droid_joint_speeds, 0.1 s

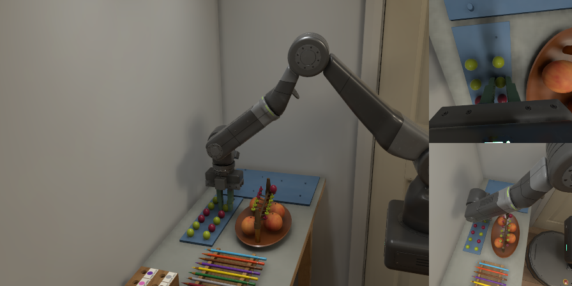R joints -8 57 71 0 52 97, 649 15 27, 0 0 -100, -100 -2 0, 20. Torso joints 457. Camera 183 1209 703, 36 -87 -34, -93 -37 -5

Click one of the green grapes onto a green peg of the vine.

[0.00, -0.20, 0.00, 0.00, 0.20, 0.00, 1.00, 0.000]
